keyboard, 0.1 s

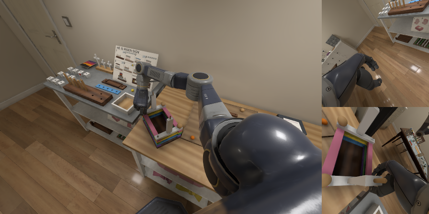R -99 528 484, -12 98 14, -3 14 -99, 29, tips 15 25 125, 24 69 125, 6 69 126, -10 40 66, -21 40 59. L -537 401 -21, 0 100 0, 70 0 -72, 32, tips 15 -23 124, 23 -70 125, 7 -70 125, -10 -40 66, -22 -39 59. Base. Head -34 46. Camera 651, 0 72 69, 100 0 0

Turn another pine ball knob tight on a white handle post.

R> x1
